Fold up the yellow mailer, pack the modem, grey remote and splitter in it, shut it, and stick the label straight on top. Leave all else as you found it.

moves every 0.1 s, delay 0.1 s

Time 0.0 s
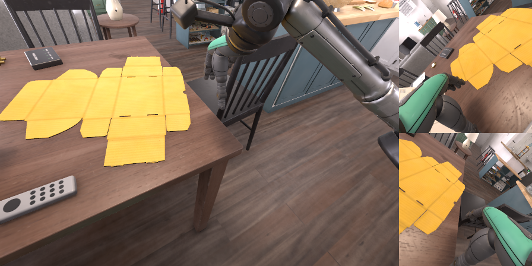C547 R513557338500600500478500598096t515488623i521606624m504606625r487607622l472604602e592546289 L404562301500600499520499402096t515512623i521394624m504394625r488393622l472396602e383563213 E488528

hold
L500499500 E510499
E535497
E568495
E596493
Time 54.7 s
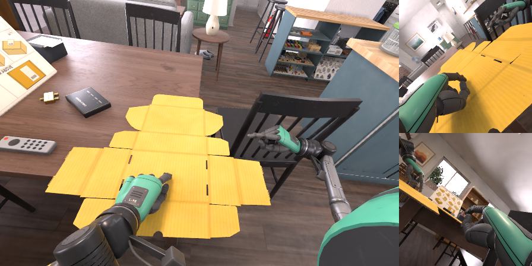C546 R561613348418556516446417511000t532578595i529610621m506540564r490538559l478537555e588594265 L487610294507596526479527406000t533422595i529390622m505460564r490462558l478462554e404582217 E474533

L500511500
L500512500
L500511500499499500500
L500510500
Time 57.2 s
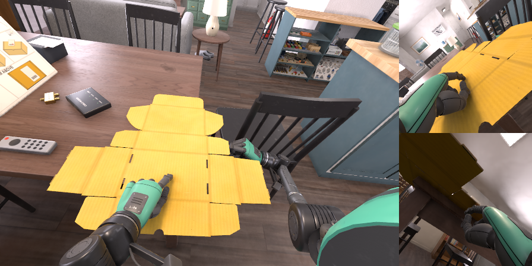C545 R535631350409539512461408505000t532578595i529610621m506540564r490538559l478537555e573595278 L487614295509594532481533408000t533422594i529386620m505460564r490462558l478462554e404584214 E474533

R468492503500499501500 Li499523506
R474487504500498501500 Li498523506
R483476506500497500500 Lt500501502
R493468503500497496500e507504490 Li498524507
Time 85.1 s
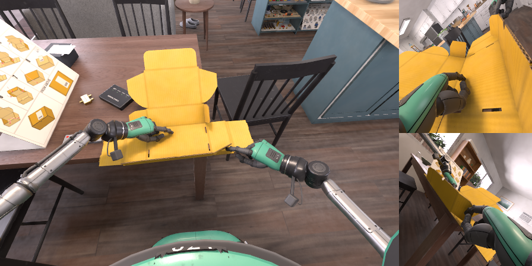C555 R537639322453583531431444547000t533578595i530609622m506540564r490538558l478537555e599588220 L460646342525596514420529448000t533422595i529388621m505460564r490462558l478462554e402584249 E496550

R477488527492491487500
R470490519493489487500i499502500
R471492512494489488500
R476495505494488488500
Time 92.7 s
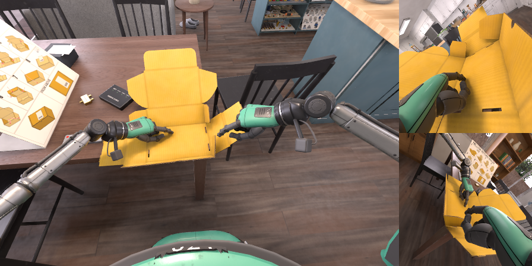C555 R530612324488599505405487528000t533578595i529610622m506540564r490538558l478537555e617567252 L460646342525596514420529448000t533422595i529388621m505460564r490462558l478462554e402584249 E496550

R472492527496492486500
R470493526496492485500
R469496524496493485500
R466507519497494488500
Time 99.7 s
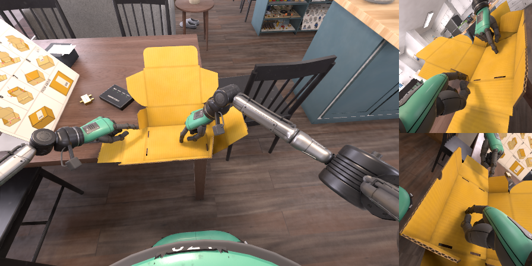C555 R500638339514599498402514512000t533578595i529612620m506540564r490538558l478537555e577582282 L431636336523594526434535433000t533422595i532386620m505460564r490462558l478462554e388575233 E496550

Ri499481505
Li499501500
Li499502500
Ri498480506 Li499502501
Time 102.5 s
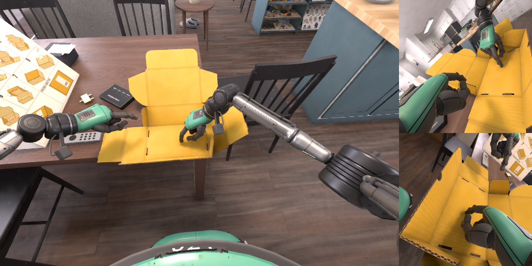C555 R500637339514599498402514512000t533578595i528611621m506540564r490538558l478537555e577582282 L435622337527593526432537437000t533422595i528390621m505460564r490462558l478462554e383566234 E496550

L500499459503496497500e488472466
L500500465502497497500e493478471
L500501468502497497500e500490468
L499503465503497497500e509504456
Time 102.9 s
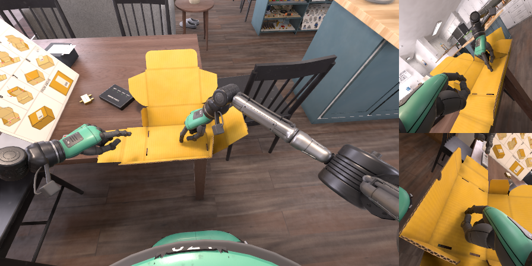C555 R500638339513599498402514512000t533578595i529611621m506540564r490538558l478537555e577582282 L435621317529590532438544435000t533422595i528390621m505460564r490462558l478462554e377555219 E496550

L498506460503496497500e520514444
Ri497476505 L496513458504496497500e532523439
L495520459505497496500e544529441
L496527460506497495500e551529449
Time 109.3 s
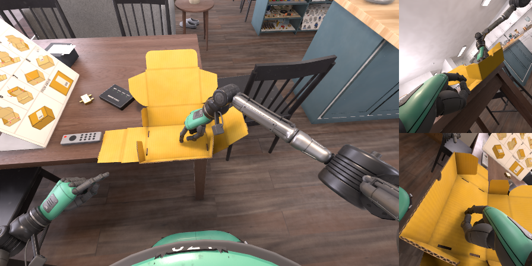C555 R500638339513599498402514512000t533578595i529610621m506540564r490538558l478537555e577582282 L420644295550564558459577451000t533422595i529390622m505460564r490462558l478462554e420593196 E496550

L498539518504499496500
L503532523502500497500
L505524527501500499500
L507513530500500500500
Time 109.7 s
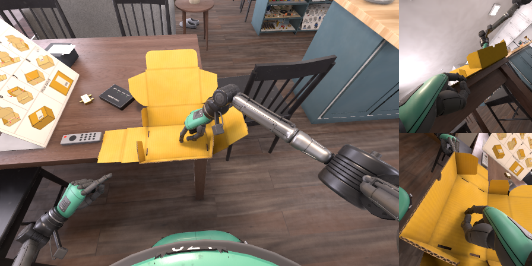C555 R500638339513599498402514512000t533578595i529610621m506540564r490538558l478537555e577582282 L418659302554554565466584458000t533422595i529390622m505460564r490462558l478462554e420599219 E496550

L507501531
L505486524499501501500
L502472515498502502500e498500479
L502464510496505503500e492498471
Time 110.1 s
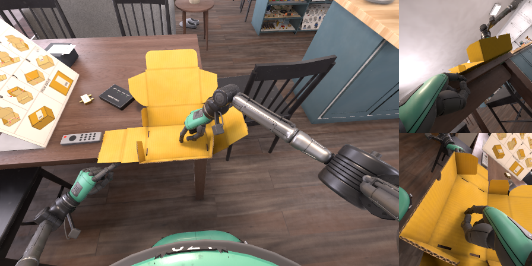C555 R500638339513599498402513512000t533578595i529610621m506540564r490538558l478537555e577582281 L420660314555553565466585459000t533422595i529390622m505460564r490462558l478462554e420599230 E496550

Ri497476505 L504459510495508505500i500498499e487495475
L509458510492509508500i500498499e484492478
L515459510490509510500i500498499e480488481
L521463509490508511500e477486486
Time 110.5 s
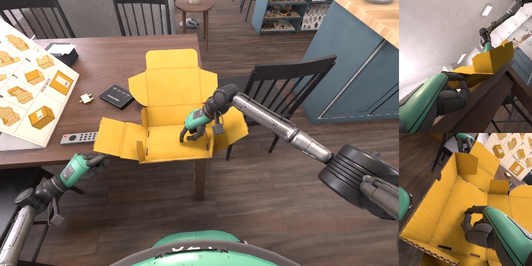C555 R500637339513599498402514512000t533578595i529610621m506540564r490538558l478537555e577582282 L423643318556563554455578456000t533422595i529392622m505460564r490462558l478462554e415597218 E496550

L526468508490508512500i500498498
L530473507489507513500i500497498
L529479506490506513500i500496498
L518488504494503508500i500498499
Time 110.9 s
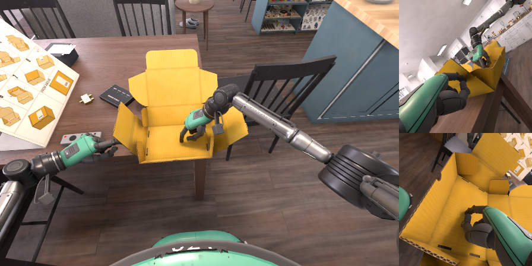C555 R500638339513599498402514512000t533578595i529610621m506540564r490538558l478537555e577582282 L433630320548580535436560451000t533422595i528392622m505460564r490462558l478462554e405590215 E496550

L504497501499500501500i500498499
L487509496503497495500
L473517490506493491500i501499500
L471523483507489492500i501499500
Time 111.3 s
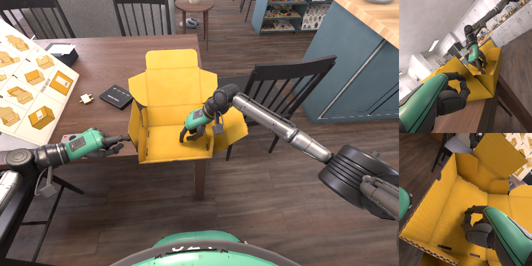C555 R500638339513599498402513512000t533578595i529610621m506540564r490538558l478537555e577582282 L435628320545583532434556450000t533422595i528390621m505460564r490462558l478462554e402588214 E496550

Ri497477505 L477525478506487494500
L486519471503489497500
L494509466500491500500
L500494467498493502500i500501501e509486458
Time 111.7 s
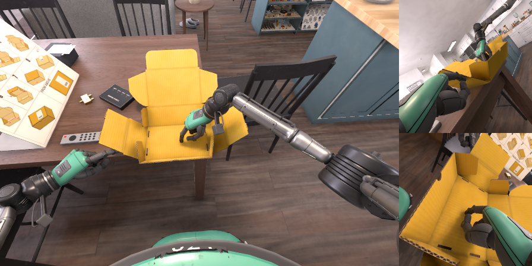C555 R500638339513599498402514512000t533578595i529610621m506540564r490538558l478537555e577582282 L425636312547576546447566446000t533422595i529390621m505460564r490462558l478462554e412592203 E496550

L504481470496493503500i500500501
L505471478495492503500
L504467487495492503500
L503478495
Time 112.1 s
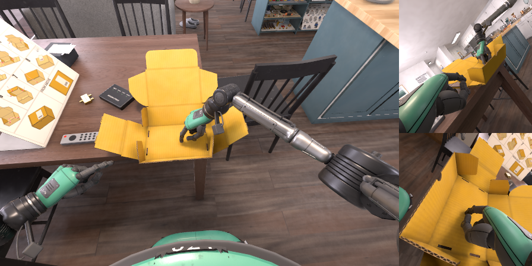C555 R500637339513599498402514512000t533578595i528610621m506540564r490538558l478537555e577582282 L425629297537579548453561436000t533422595i529390622m505460564r490462558l478462554e416584185 E496550

L501492500
L500500502500500500500
hold
hold
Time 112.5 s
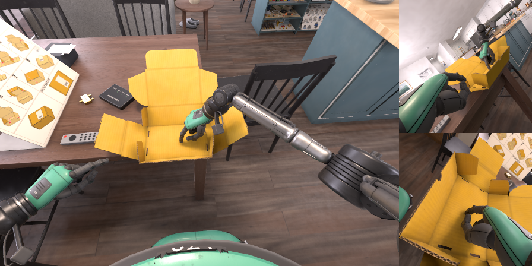C555 R500637339513599498402514512000t533578595i528610621m506540564r490538558l478537555e577582282 L426623295534581548454559433000t533422595i529390622m505460564r490462558l478462554e415580181 E496550

Lt500508510i499497498m500500505r500500501
Ri498476505 Lt499535528i497490494m500492528r499501515l501502506
Lt490583527i494484489m499462548r497481546l500497531
Lt485599504i493489491m499427541r496435553l495463550
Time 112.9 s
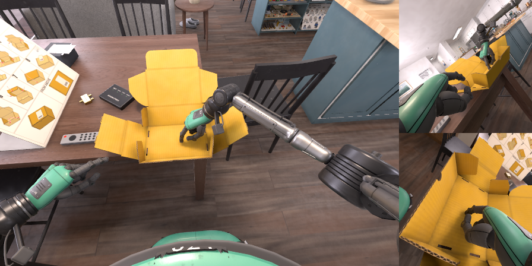C555 R500637339513599498402514512000t533578595i529610621m506540564r490538558l478537555e577582282 L426624295534581548454559433007t533442615i527383618m505457583r490464568l479464559e415580181 E496550

Lt489576487i496490491m499420514r497413530l490420529
Lt491541481m500447495r500433502l492418496
Lr502470491l498453482
Lt498505496m500493497r501486493l501486489
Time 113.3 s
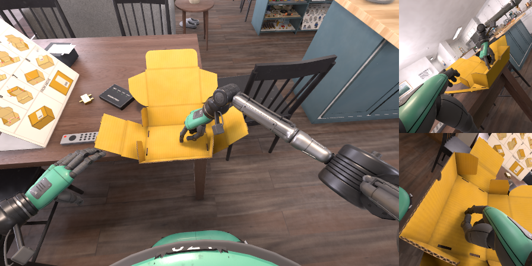C555 R500637339513599498402514512000t533578595i529610621m506540564r490538558l478537555e577582282 L426624295534581548454559433096t519532611i521371608m504377611r487383612l470392599e415580181 E496550

Lt500501499r500491495l500495495
Lt500500499l500496495
hold
L502500503498499499500t497500499
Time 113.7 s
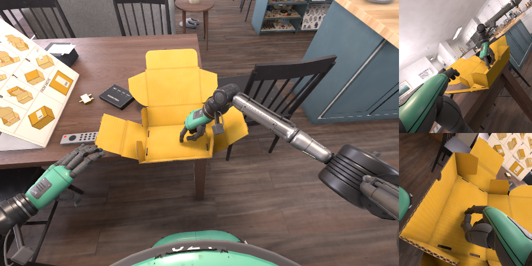C555 R500637339513599498402514512000t533578595i529610621m506540564r490538558l478537555e577582282 L426624295534581548454559433096t517536607i522370607m504370609r488369604l469376585e415580181 E496550

L508497512494496497500t498500499
L514494520490493494500e478492509
L516493524488491493500
L517493523488490493500
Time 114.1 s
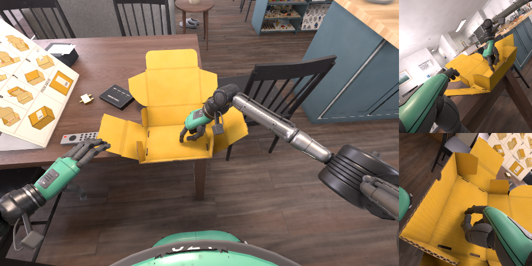C555 R500638339513599498402514512000t533578595i529610621m506540564r490538558l478537555e577582282 L430623301536583541463554424096t515536606i522370607m504370609r488369604l469375583e410579183 E496550

L517493523488490493500
L517494522488491493500
L517495521489491492500
L517495521489491492500
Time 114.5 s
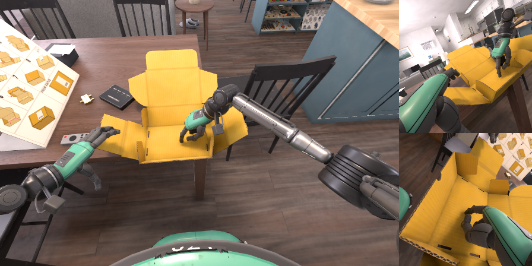C555 R500638339513599498402514512000t533578595i529610621m506540564r490538558l478537555e577582282 L438620309540586531479542412096t515536606i522370607m504370609r488369604l469375583e396573192 E496550

L517495520488490492500
L516496520487490493500
L516497519488490493500
L517498518488491493500
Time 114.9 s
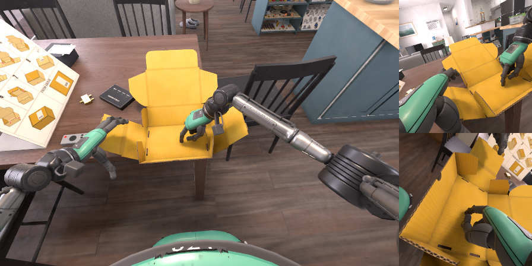C555 R500638339513599498402514512000t533578595i529610621m506540564r490538558l478537555e577582282 L444619316546586523494529404096t515536606i522370607m504370609r488369604l469375583e401583201 E496550

L517498518488491492500
L517498517488490492500
L518498516488491493500
L517498514489492494500
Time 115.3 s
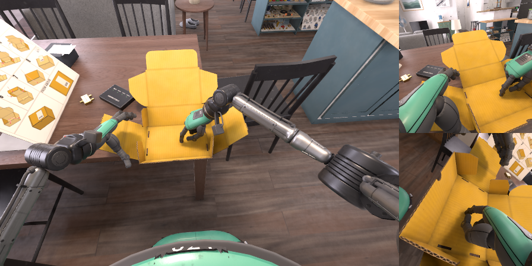C555 R500638339513599498402514512000t533578595i529610621m506540564r490538558l478537555e577582282 L452617324554583513512508401096t515536606i522370607m504370608r488369604l469375583e410593211 E496550

L510499509494495496500
L503500504498498499500
hold
Ri497477505
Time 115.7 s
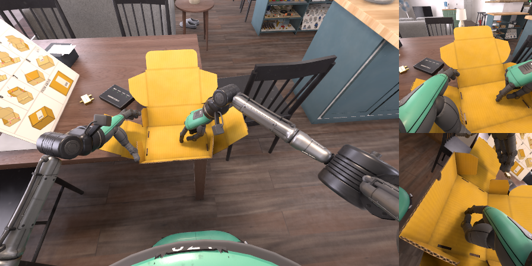C555 R500638339513599498402514512000t533578595i529610621m506540564r490538558l478537555e577582282 L456617327557582510519499402096t515536606i522370607m504370608r488369604l469375583e415596217 E496550

L500499504499500500500
L499494516493499499500
L497490529488497497500
L496489536486496497500
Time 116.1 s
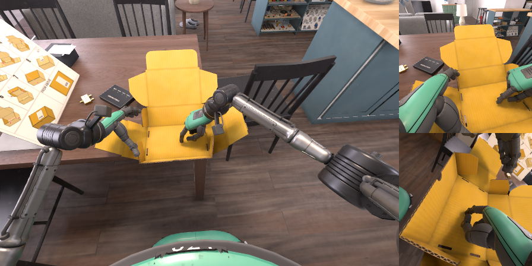C555 R500638339513599498402514512000t533578595i528610621m506540564r490538558l478537555e577582282 L456615331558581505520493402096t515536606i522370607m504370608r488369604l469375583e415597222 E496550

L497493535486496497500
L499504528491497498500
L500516519496499500500
L501520509
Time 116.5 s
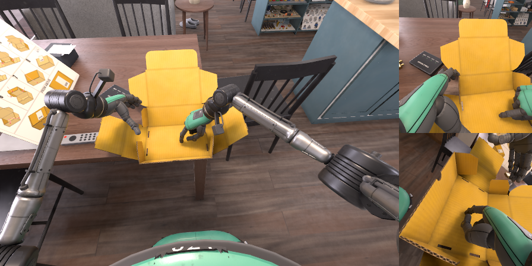C555 R500638339513599498402513512000t533578595i529610621m506540564r490538558l478537555e577582281 L454614342561579495524476406096t515536606i522370607m504370608r488369604l469375583e416595242 E496550

L504517502
L510512497
L513505493501500500500
L510500487502500500500
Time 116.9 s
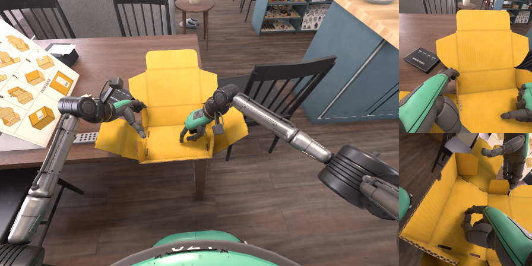C555 R500638339513599498402514512000t533578595i529610621m506540564r490538558l478537555e577582282 L457621343561579495524476406096t515536606i522370607m504369608r488369604l469375583e418596242 E496550

L505499482502500501500i499500500
L503500480
L502502480501500500500
L502505480502500500500m501502500
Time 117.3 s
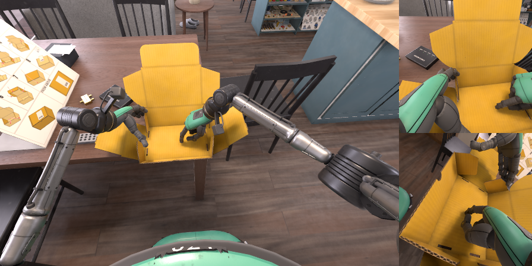C555 R500638339513599498402514512000t533578595i529610621m506540564r490538558l478537555e577582282 L459620335560580497524479405096t515536606i522370606m503369608r488369604l469375583e418598234 E496550

L503507480502500500500i498501501
L503509481501500500500m501502501
L502510483502500501500i498502501
Ri497476505 L501511490506500502500
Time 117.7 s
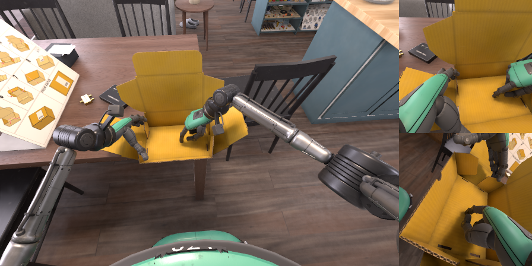C555 R500638339513599498402514512000t533578595i529610621m506540564r490538558l478537555e577582282 L460623326560580501525483405096t515536606i522369607m504369608r488369604l469375583e417598223 E496550

L501511497511501503500
L501511500513501503500i498501501
L501511501512500503500i497501501
L500511502512499503500
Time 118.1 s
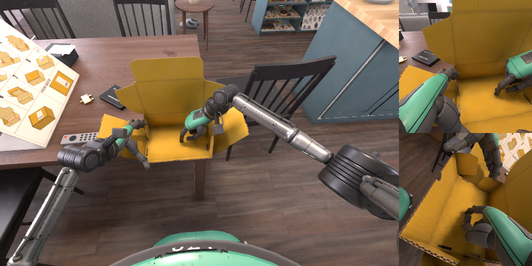C555 R500638339513599498402514512000t533578595i528610621m506540564r490538558l478537555e577582282 L460627325556582514524500403096t515536606i522370607m503370608r488369604l469375583e418597214 E496550

L500511502512500503500m502500500
L500508502507500502500
Ri498476505
Ri499476505 Lt496498502
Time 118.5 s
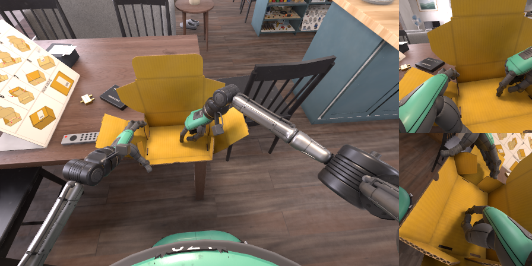C555 R500638339514599498402514512000t533578595i527610621m506540564r490538558l478537555e576582283 L460629325554581524524513404096t519538605i520371607m504370608r488369604l469375583e419597209 E496550

Lt495498502i499501500
Ri499476505 L501507505t494498502i499501500
Lt495498501i500505503m500503503r500504503l501503504
Ri499476505 L500505507t496499501i501510508m500509508r500509508l502508509
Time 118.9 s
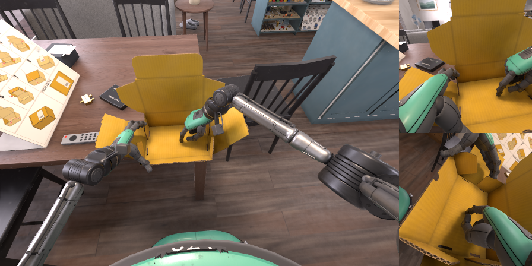C555 R500638339514599498402514512000t533578595i528610621m506540564r490538558l478537555e576582282 L460629325554581524524513404096t519537605i520371607m505370608r488369604l469375583e419597209 E496550

L499504509501499500500i501511509m499512510r500512510l502511511
Ri499476505 L499503510500499500500i500510508m500513509r500512509l502511510
Ri499476505 L499502510i499511508m500512508r500511507l501508507
L499502509500500500500t496495504i498500499m500500499r500504502l500501502
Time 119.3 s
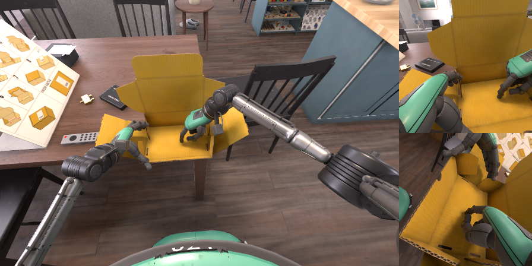C555 R500638339514599498402514512000t533578595i528610621m506540564r490538558l478537555e576582282 L459628326554581523524512404096t519537605i523381616m504381618r488381614l472386595e419597210 E496550

L498503508t496490508i498501500m500500499r500502501l500501501
L498502508t496487510i498502500m501500499r500501501l500501501
L498502508500499500500t495490507i498504502
L498502508499499500500t494497501i498502500m501500500
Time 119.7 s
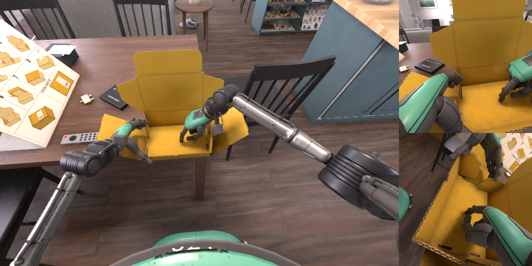C555 R500638339514599498402514512000t533578595i529610621m506540564r490538558l478537555e576582282 L459626328554581523524511404096t521527614i522385618m503385619r488386618l472390598e418597212 E496550

L497501507499500500500t495496502i498503502m501502502r500504502l500503502
L497500507i498503502l500504502
L498499507499500500500m501503502r500503502l500503502
L498499507498500500500t498497501i498504502m501503502r500503502l500502502
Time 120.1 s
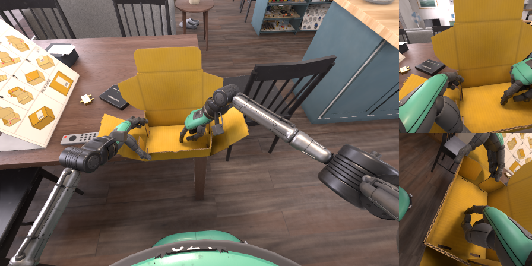C555 R500638339513599498402514512000t533578595i529610621m506540564r490538558l478537555e577582282 L458625330554581523525511404096t517523617i523387620m503387621r488390620l472393600e418597214 E496550

L498499506t499496502i498504502m501503502l500502502
Lt500495502i498504502m501503502r500503501
Lt500494503i498505502m501503502l500502501
L500501503t500493503i498505502m501504502r500503500l500502501
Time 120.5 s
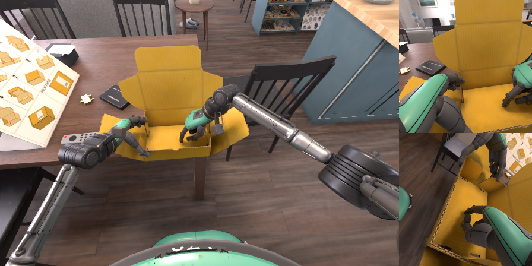C555 R500638339513599498402514512000t533578595i529610621m506540564r490538558l478537555e577582282 L457625331554581522525510404096t515520618i523391622m503390623r488393621l472395602e418597216 E496550

Lt500493502i498505502
L500502503i498505502m501504501r500503500l500501501
Lt499497500i498503501m501503501l500502501
Lt499501500i498501501m501501501
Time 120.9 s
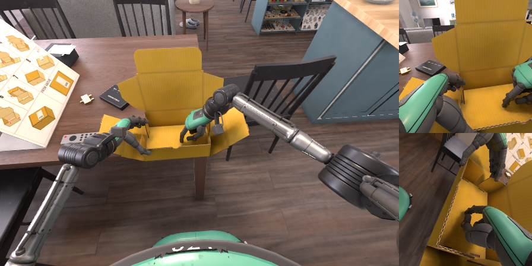C555 R500638339514599498402514512000t533578595i529610621m506540564r490538558l478537555e577582282 L457624332554581522525510404096t516514620i523396624m503394624r488397622l472397603e418597216 E496550

Lt499499501i498502501m501503501r500505500l500504502
Lt500499501
L500503502t500499501i498501500
hold
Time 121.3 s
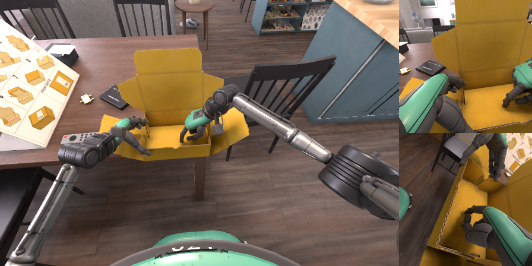C555 R500638339513599498402514512000t533578595i529610621m506540564r490538558l478537555e577582282 L457624332554581522525510404096t516515621i523398625m503396625r488401622l472401605e418597216 E496550

Lt499500500m501501500
Li498499500
hold
Lt500500501
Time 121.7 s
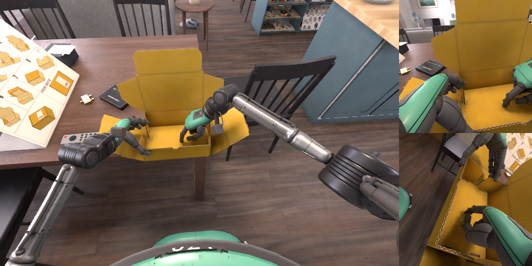C555 R500638339513599498402514512000t533578595i529610621m506540564r490538558l478537555e577582282 L457625332554581522525510404096t515516620i523398625m503396625r488402622l472402605e418597216 E496550

hold
Lt500499500
hold
Ri497477505
